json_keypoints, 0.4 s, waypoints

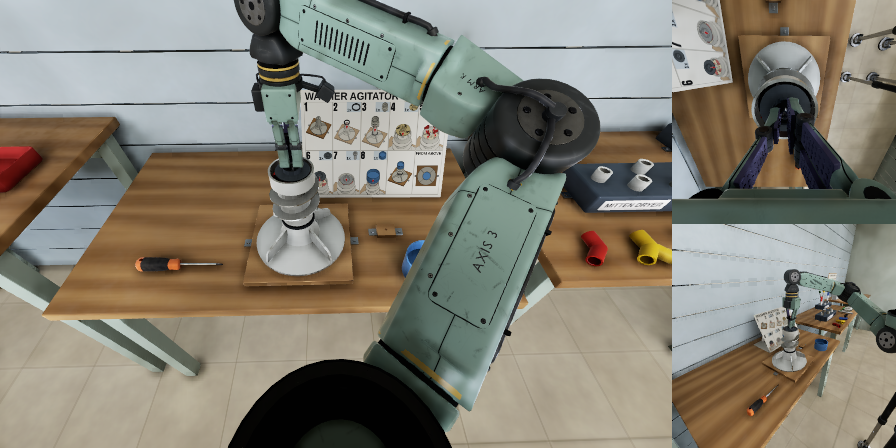R 700 106 275, 0 0 -100, -100 -6 0, 8. Base. Head 2 49. Camera 234 2 608, 66 2 -75, 3 -100 0
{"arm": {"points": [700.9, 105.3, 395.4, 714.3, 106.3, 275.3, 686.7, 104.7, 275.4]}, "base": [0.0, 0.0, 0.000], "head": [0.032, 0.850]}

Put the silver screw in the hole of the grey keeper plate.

{"arm": {"points": [700.4, 108.3, 395.4, 712.9, 109.2, 275.4, 687.2, 107.6, 275.5]}, "base": [0.1, 0.2, 0.000]}
